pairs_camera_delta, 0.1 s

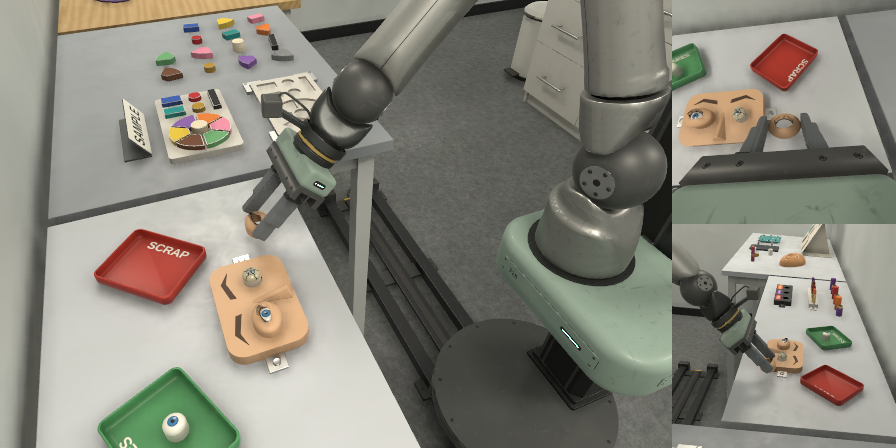R -109 -8 687, -64 71 30, -37 -63 69, 47. Camera 513, 0 -73 -68

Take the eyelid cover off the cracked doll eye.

position x=+1 y=+6 z=+23 rotation rx=+0.3 ry=+0.0 rz=+0.0 grip=-12
